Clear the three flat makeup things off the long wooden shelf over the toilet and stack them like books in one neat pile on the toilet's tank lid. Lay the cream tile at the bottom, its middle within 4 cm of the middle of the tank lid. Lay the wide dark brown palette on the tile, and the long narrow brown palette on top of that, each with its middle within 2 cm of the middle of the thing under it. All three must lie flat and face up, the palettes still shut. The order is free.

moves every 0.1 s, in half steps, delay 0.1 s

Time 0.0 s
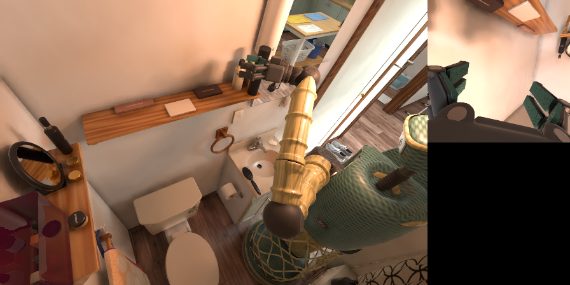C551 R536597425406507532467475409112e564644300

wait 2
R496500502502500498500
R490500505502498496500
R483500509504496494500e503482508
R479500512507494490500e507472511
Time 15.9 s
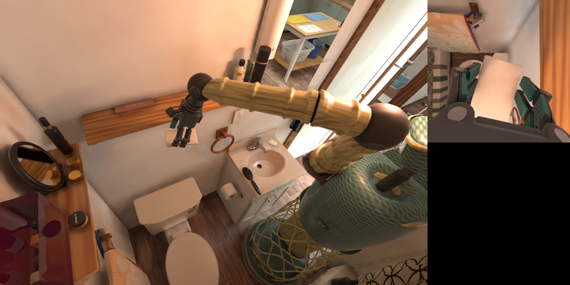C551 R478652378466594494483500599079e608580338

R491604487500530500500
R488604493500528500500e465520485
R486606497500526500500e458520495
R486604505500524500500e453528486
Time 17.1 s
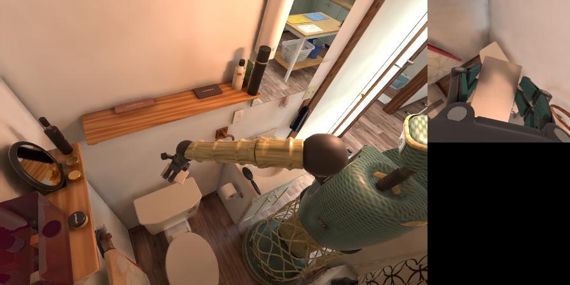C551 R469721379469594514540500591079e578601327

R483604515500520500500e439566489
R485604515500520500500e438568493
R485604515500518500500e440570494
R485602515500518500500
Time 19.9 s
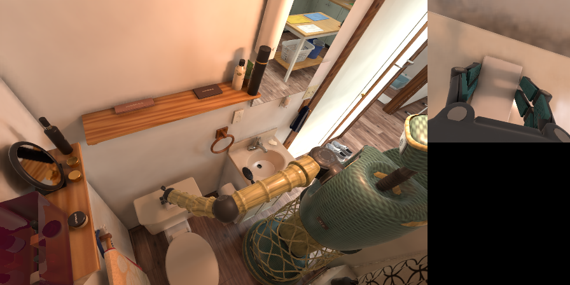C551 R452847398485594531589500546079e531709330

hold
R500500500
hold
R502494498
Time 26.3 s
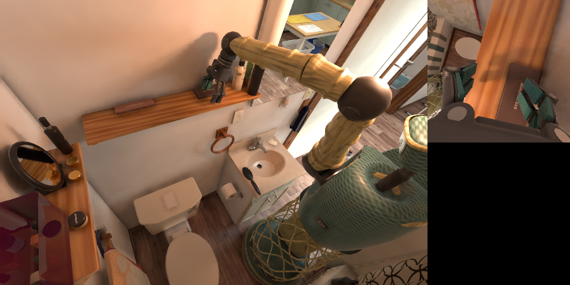C551 R509645438472595486454499589091e604574357

R505510490
R510508479
R512506473
R514506473496500498500
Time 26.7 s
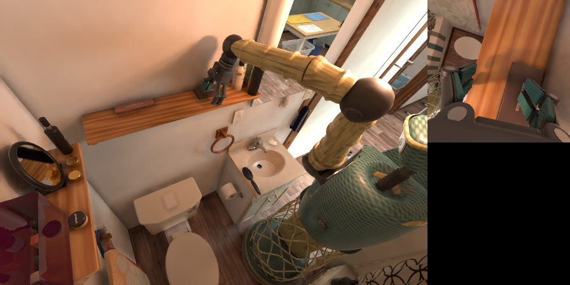C551 R510646437471595487454498589093e606575355

R512506475
R510504479e507502484
R503494492
R495482510
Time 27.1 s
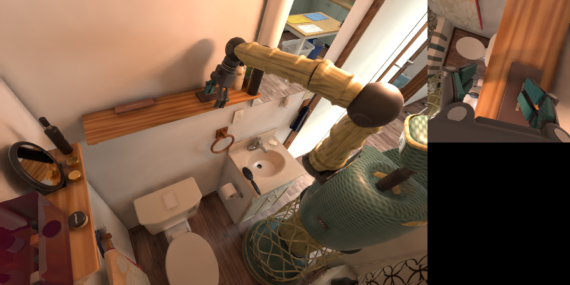C551 R513646432472595487454499589092e608575351

R487474533
R486472547e479496539
R487480545e464506523
R488488531e457514507
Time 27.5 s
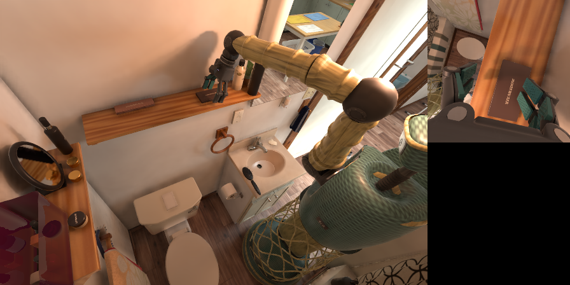C551 R511641438472595486454500589091e606574356

R491494517e470512502
R495498510
hold
hold
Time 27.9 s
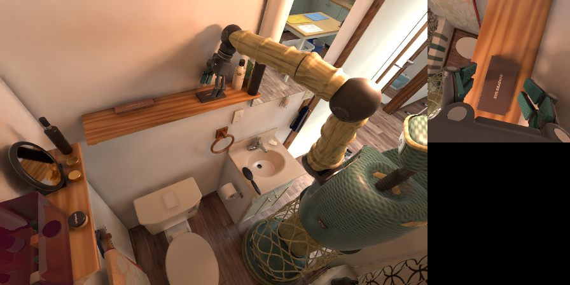C551 R508640443473595485454500589091e600576358

R500500498
hold
hold
hold
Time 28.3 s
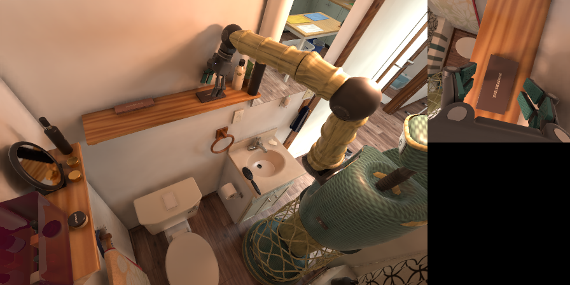C551 R508640443472595485454500589091e600576358

R496510498
R488522495
R488526495502500498500
R494524498
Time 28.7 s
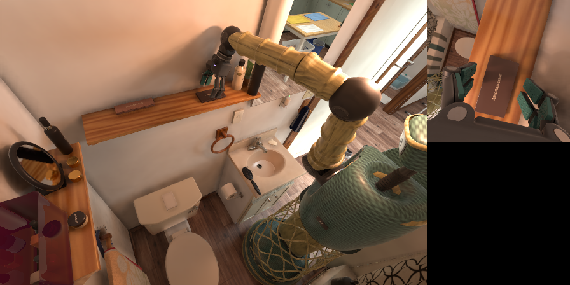C551 R507642443472595485454500589091e599577358

R500520498500500500500e490504495
R502514498
R502506498
hold
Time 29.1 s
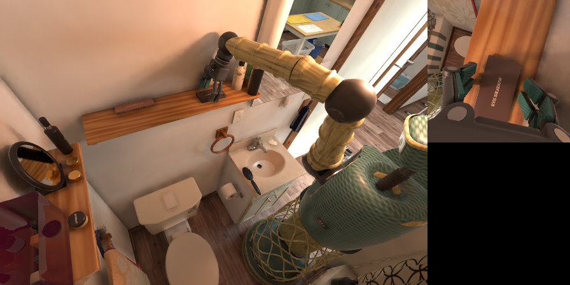C551 R506647443473595486454500589091e597577357

hold
R500498500500500500460
R500498500500500500460
R500500500500500500460
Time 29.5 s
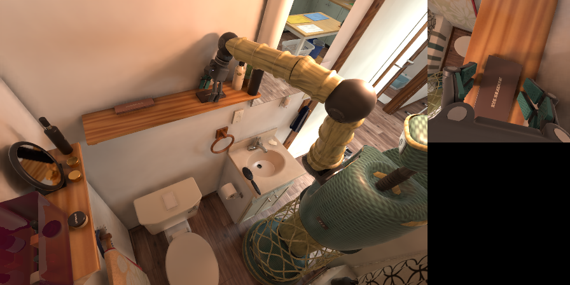C551 R506647443473595486454500589086e597577357

R502502498500500500460
R502500498500500500490
R500500498500500500490
R500496498500500500490
R500486498
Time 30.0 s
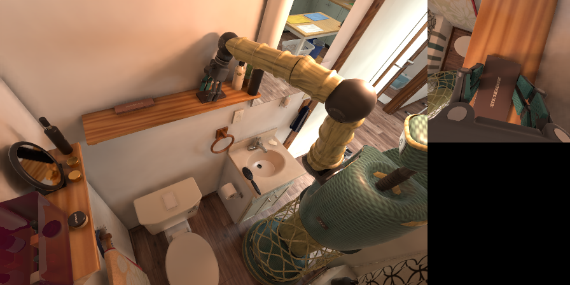C551 R506647443473595486454500589069e597577357

R498476494
R499468486
R498468480
R494474477e501504484
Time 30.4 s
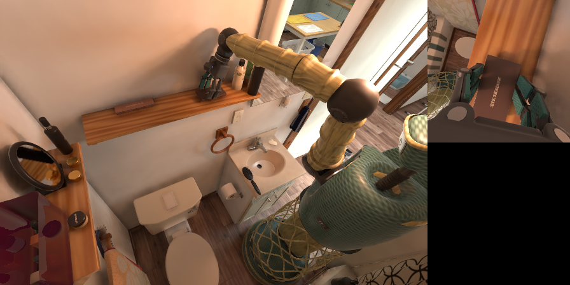C551 R506641441473595486454500589069e598577357

R495486482
R497496490
R500498498
hold
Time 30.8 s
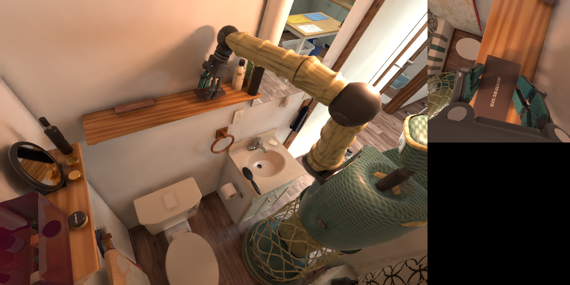C551 R505639438473595486454500589069e598578354

hold
hold
hold
Re515490515
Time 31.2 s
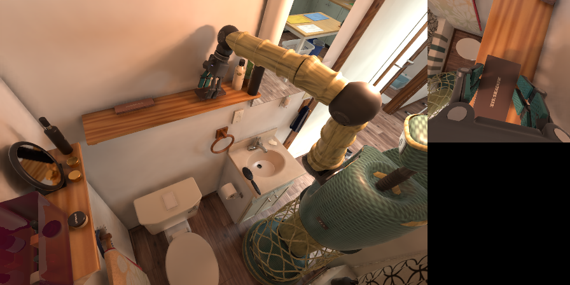C551 R505639438473595486454500589069e598577355

Re532480530
Re537476539
Re539478539
Re537480539
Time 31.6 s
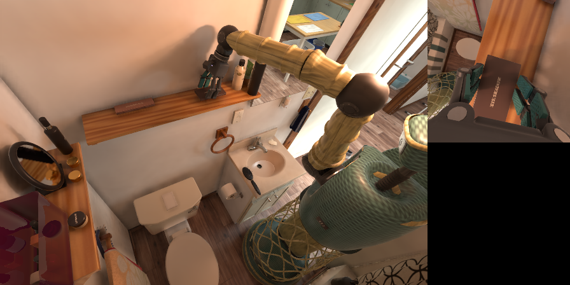C551 R505639438473595486454500589069e604574360

R500498498e535482541
R503494490e537482537
R504490474e537486515
R506486450e529494482
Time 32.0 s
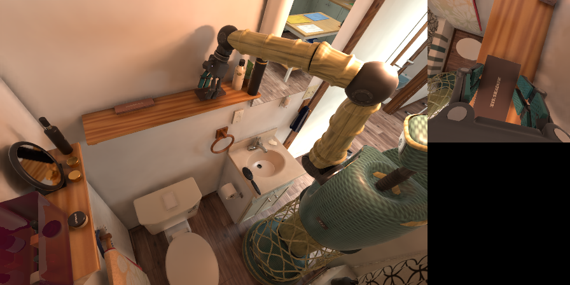C551 R505639437473595486454500589069e612570368

R506484426e523502456
R503484410500502500500e523506438
R502490398500504500500e524512426
R500502394500510500500e520518417
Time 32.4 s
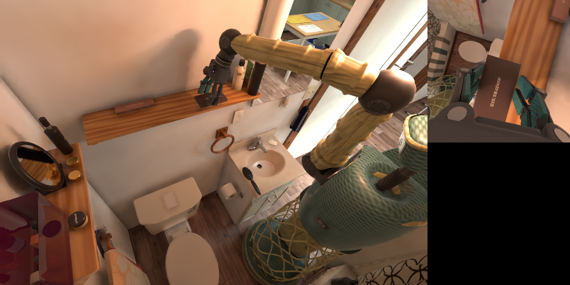C551 R505636421473595487455500589069e618570360

R494518393498516500500
R488538399498520500500e520514443
R480558414500524500500e524502478
R477576434500528500500e518496501
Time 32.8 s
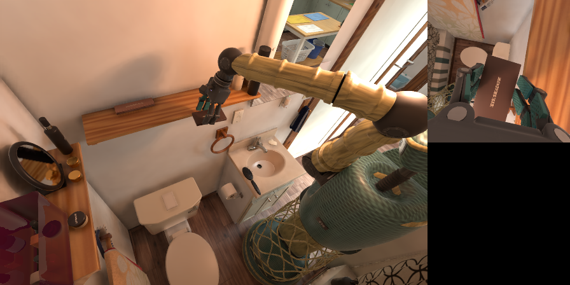C551 R503642398471595491467500594069e622574343

R476588450498530500500e500498504
R473596462498530502500e480504497
R470602470498530502500e466510493
R471604480500528500500e456514493
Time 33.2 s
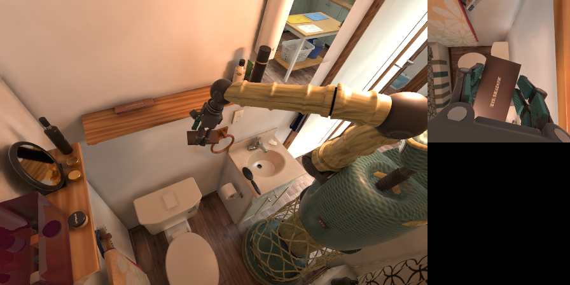C551 R498662388470595497489500599069e622574342

R473606490500528500500e445522482
R472604496500526502500e438530471
R472608498500526502500e432536469
R472608498500526500500e428540471
